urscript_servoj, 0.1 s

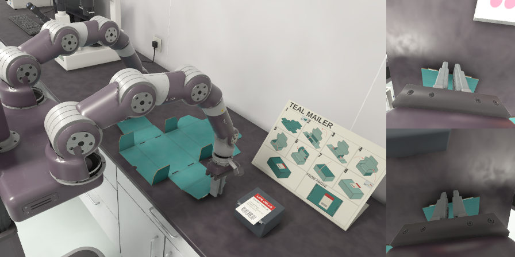R joints 8 65 15 69 -14 38 -89, 500 -288 28, -14 -13 -98, -99 -3 15, 16. L joints 9 67 13 68 -14 40 -91, 501 293 28, -16 13 -98, 99 -4 -16, 16. Torso joints 784. Base. Camera -147 -770 838, 59 58 -57, 75 -66 10
servoj([0.1477, 1.1418, 0.2699, 1.1974, -0.2459, 0.6683, -1.5554]) # right
rq_move(212) # right
servoj([0.1585, 1.1755, 0.2230, 1.1955, -0.2363, 0.6952, -1.5881]) # left
rq_move(212) # left
set_torso([0.784])
set_base([0.000, 0.000, 0.0000])

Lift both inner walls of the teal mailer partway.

servoj([0.1715, 1.0487, 0.3005, 1.2903, -0.1203, 0.5776, -1.6550]) # right
servoj([0.1813, 1.0760, 0.2585, 1.2961, -0.1199, 0.5914, -1.6769]) # left
rq_move(211) # left
